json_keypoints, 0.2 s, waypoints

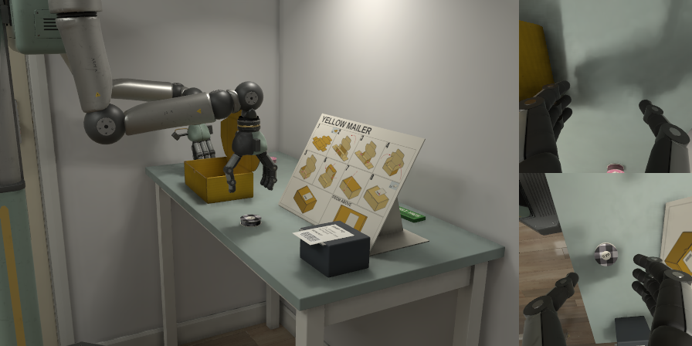R 468 -334 111, 0 -1 -100, 100 -9 0, 81, tips 0 -50 145, 23 49 147, 0 49 147, -23 49 147. L 558 191 40, 8 -5 -100, 8 100 -4, 103, tips 0 61 145, 23 -60 147, 0 -60 147, -23 -59 147. Base. Camera -198 -1561 526, 48 84 -27, 87 -49 0
{"right": {"points": [467.1, -332.9, 231.0, 417.2, -328.7, 110.8, 518.0, -338.3, 111.3], "thumb": [0.0, -50.3, 145.0], "index": [23.0, 48.8, 146.6], "middle": [0.0, 48.6, 146.7], "ring": [-23.0, 48.6, 146.9]}, "left": {"points": [548.1, 196.9, 159.7, 563.0, 252.7, 37.8, 552.6, 130.3, 42.6], "thumb": [0.0, 61.0, 145.2], "index": [23.0, -59.6, 147.0], "middle": [0.0, -59.6, 146.8], "ring": [-23.0, -59.4, 146.6]}, "base": [0.0, 0.0, 0.000]}

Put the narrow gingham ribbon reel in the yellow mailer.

{"right": {"points": [467.2, -333.2, 230.4, 417.1, -329.1, 110.2, 518.5, -338.7, 110.7], "thumb": [0.0, -50.7, 145.0], "index": [23.0, 49.2, 146.5], "middle": [0.0, 49.0, 146.6], "ring": [-23.0, 48.9, 146.9]}, "left": {"points": [544.8, 196.6, 161.3, 561.1, 253.3, 40.0, 550.7, 130.3, 44.0], "thumb": [0.0, 61.1, 145.0], "index": [23.0, -60.0, 146.9], "middle": [0.0, -60.0, 146.7], "ring": [-23.0, -59.8, 146.5]}, "base": [0.0, 0.3, 0.001]}
